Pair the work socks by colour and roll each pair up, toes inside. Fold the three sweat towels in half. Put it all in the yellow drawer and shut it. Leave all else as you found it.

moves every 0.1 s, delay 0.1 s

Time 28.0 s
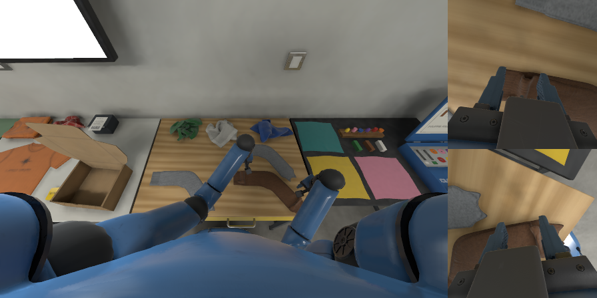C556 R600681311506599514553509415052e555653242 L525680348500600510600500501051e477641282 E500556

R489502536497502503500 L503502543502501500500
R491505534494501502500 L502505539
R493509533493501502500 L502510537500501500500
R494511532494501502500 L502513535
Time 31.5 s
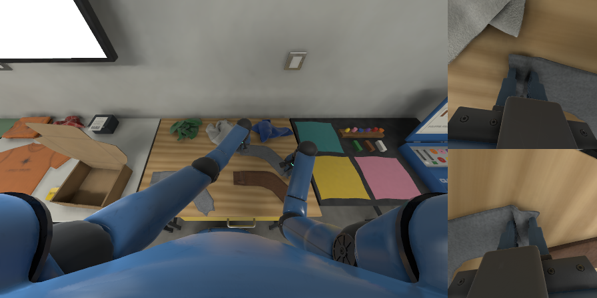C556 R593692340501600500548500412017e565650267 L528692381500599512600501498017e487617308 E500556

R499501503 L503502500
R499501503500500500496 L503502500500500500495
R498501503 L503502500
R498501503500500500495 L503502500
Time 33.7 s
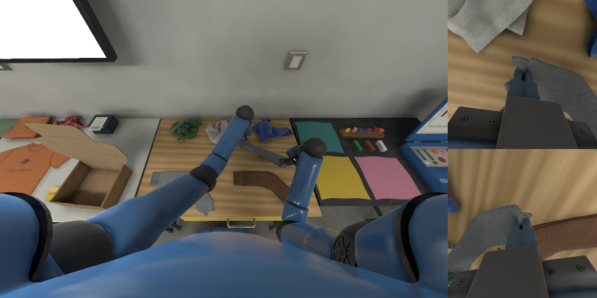C556 R584667341501596528548524416004e562652260 L524666379500598520600500498005e483626301 E500556

R466494491503498506500 L465494491502499500500
R463497492501498506500 L462497491503499501500
R459498493501498506500 L458498490503499501500
R456499492501497506500 L454499489502498500500
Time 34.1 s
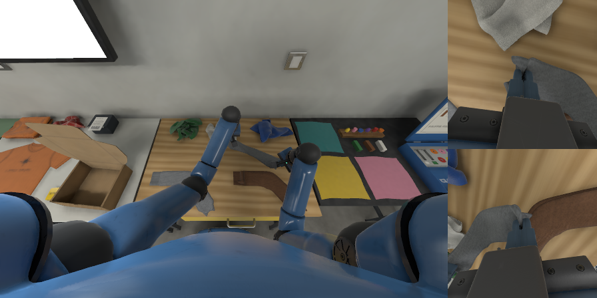C556 R569663338493594534548533418004e559653254 L509662375500597524600500499005e475634295 E500556

R456498491502497507500 L454498489502499500500
R456498491502498507500 L454498488502499501500
R456499492501498506500 L455499488502499501500
R458500491500498505500 L457500489502499500500
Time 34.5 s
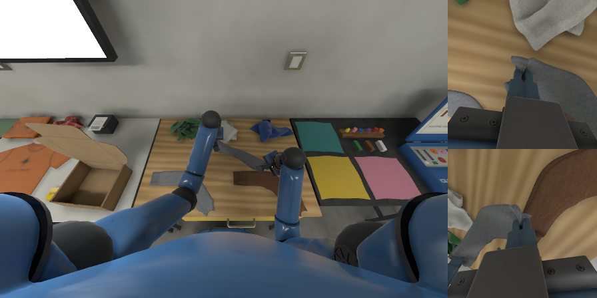C556 R550662334484592535547539421004e557653248 L488661371500596527600500501005e464642288 E500556

R459500491500498504500 L458500490
R459500491499498503500 L458501489501499500500
R457501491498498502500 L456501489501499501500
R456502491498498501500 L455502489
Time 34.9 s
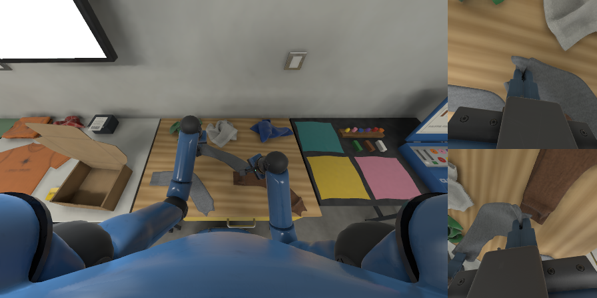C556 R531662330478591534547541422004e557653245 L469661366500595530600500502005e456646281 E500556

R456502491498498501500 L455502489500499500500
R457502491498498502500 L456502489501499500500
R458503491498498502500 L458503489501499501500
R461504490498498502500 L460503489
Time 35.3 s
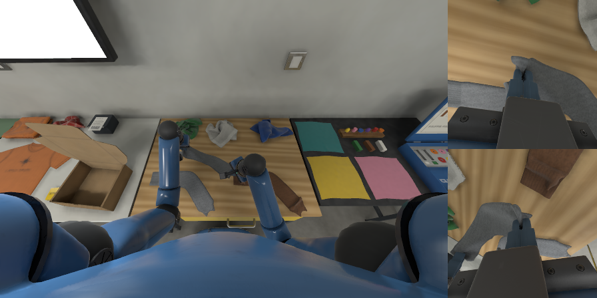C556 R512663326476592531549539422004e555653248 L449662361499595531600500503005e449649275 E500556

R464504490 L463504489500499500500
R468504489498499502500 L467504488501499500500
R472504488498498502500 L472505487
R478505488498498501500 L478505487500499501500
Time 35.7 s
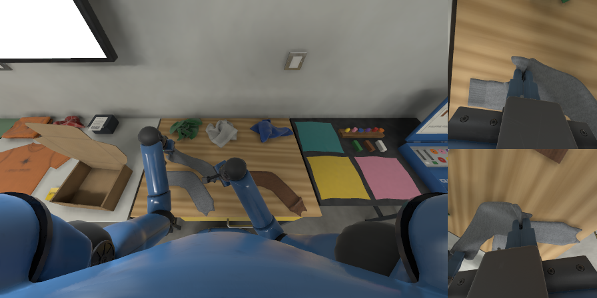C556 R494665321473592527550538422004e551653251 L431664355499595532600500504005e444650268 E500556

R484507487497499499500 L483507486499499500500
R489510484496500498500 L487511485497499500500
R492514482495500497500 L490515484495500500500
R493516482495500496500 L492517483494500500500
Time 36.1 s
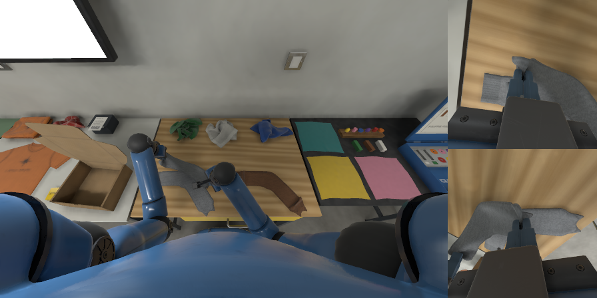C556 R487668316474594523551534421004e550653252 L424668350498595530600500506005e444651265 E500556

R493517482495500495500 L492517484494500500500
R493517483495500495500 L492517484494500500500
R493516485495500494500 L492517485493500500500
R493516487495501493500 L492516486493500500500
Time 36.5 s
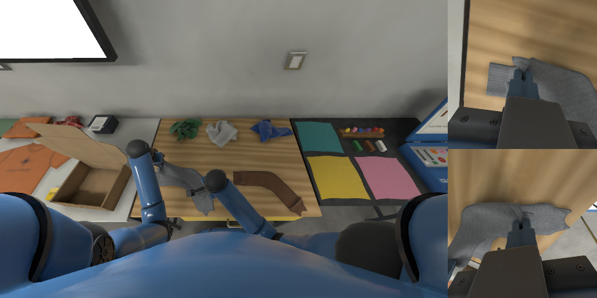C556 R484676308481597516553524419004e550653251 L420675342499598521600500505005e444652261 E500556

R493516487495501493500 L493516487493499500500
R493516489495500494500 L494516489493499500500
R495516491494500494500 L495516491493500500500
R496515492494500494500 L496515492493500500500
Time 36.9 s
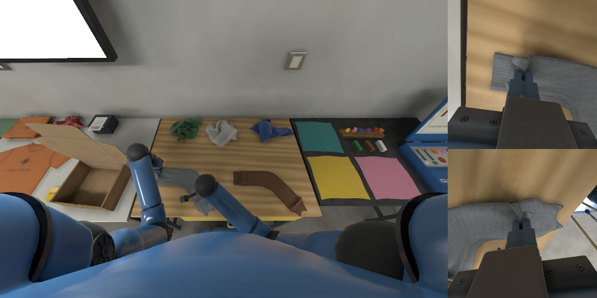C556 R481683302491599509554512417004e546652253 L417683337499599511600501506005e444652260 E500556

R496514493495500495500 L496514493494500499500
R498512495496500496500 L497511495495500499500
R499508497497500497500 L499508497497500500500
hold
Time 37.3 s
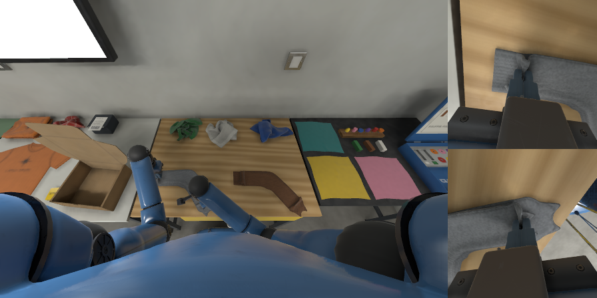C556 R479690299499600501555501416004e543652254 L416689334500600501600500506005e443652261 E500556

hold
hold
R500501500 L500502500
R500503500500500500510 L499505500500500500504
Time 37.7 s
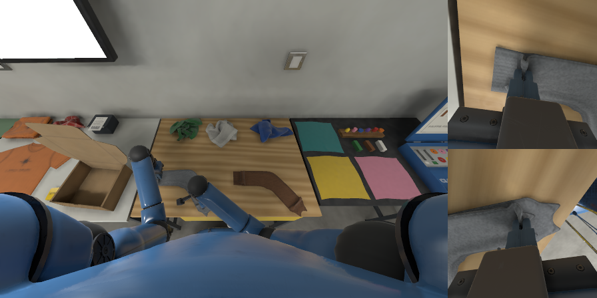C556 R479691299500600500555500416004e542652255 L416690334499600500600500506005e443652261 E500556

R500502500500500500505 L499504500
R500501499
hold
hold
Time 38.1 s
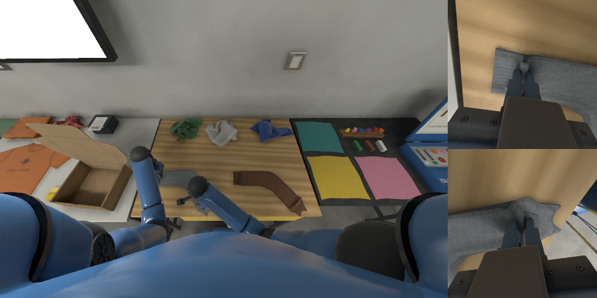C556 R479691299500600500555500416009e543652255 L415691334500600500600500506008e443652261 E500556

hold
R500500500500500500510 L500501500500500500510
R501500499 L499501500
R502500498500500499520 L497500500499500500510
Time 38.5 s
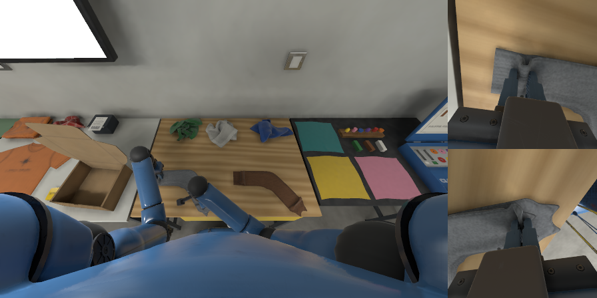C556 R479691299500600500555500416007e543652255 L415691334500600500600500506017e443652261 E500556

R502500497 L496500500
R503500496500500500530 L495501500500500500510
R504500495 L494500500
R503500494500500500515 L493500499500500500510
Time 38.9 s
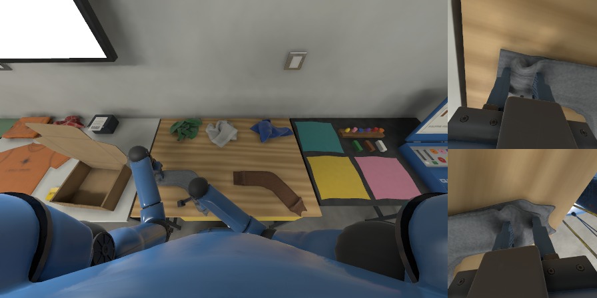C556 R480691297501600500555500416037e544652254 L413691334500600500600500506037e443652262 E500556

R504501493 L492500499
R504500494 L492500500
R503500496 L495500500
hold
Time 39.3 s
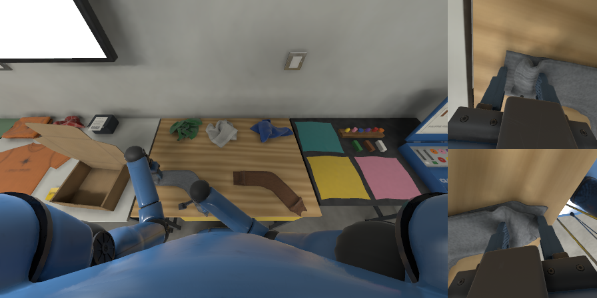C556 R482691295501600500555500416048e546652252 L410691333500600500600500506047e442652262 E500556

hold
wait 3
R500498500 L500498500
R500491500e500491500 L500492500e500492499
R500483500e500482500 L500483500e500482499
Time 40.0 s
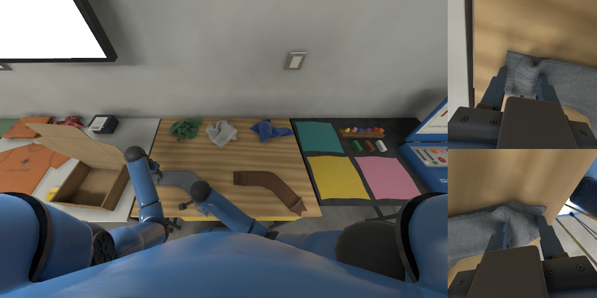C556 R482691294501600500555500416048e546652252 L410691333500600500600500506047e441651262 E500556

R500477500e500478500 L500477500e500478500
R500474499e499479501 L500474500e500479501
R500476500e499480501 L500475500e500480501
R500480500e500480500 L500480500e500480500
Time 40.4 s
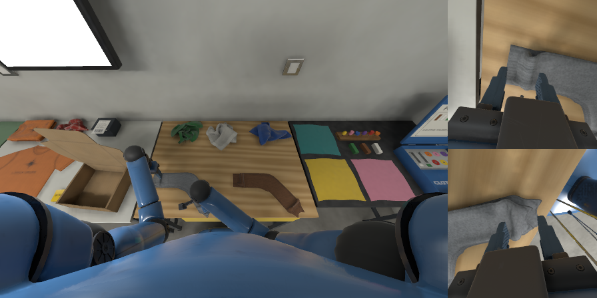C556 R482690294501600500555500416047e546652252 L410690333500600500600500506047e441651263 E500556

R500483500e501480500 L500484500e500480499
R500488500e502482499 L500489500e501482498
hold
hold
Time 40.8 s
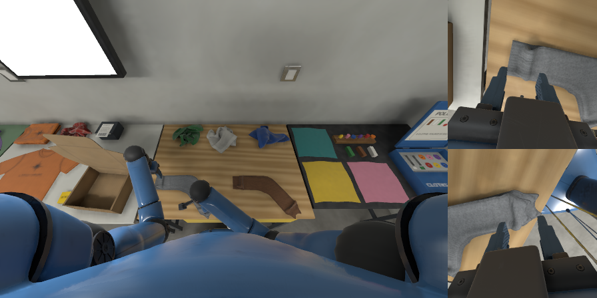C556 R482692295501600500555500416047e546652252 L410692333500600500600500506047e442651262 E500556

hold
hold
L500499500
B499502500
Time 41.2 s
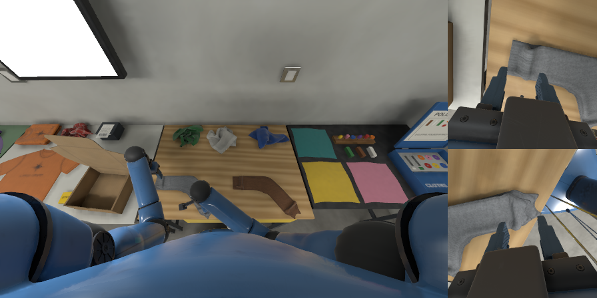C556 R482692294501600500555500416047e546652252 L410692333500600500600500506047e442651262 E500556

B494507497
B487515494
R498500498500500500500 B481522491
R497499497 B477527489
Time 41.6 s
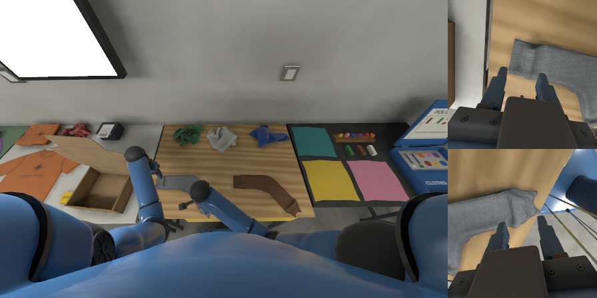C556 R481692294500600499555499416047e545652250 L409691333499600499600501506047e440651261 E500556

B475529488
B477527489
B482522491
B488514493
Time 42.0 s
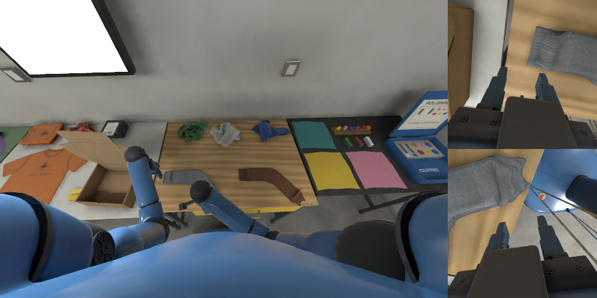C556 R483691295501600500555500416047e547653253 L410692334500600500600500506047e443652263 E500556

B495505497
hold
hold
hold
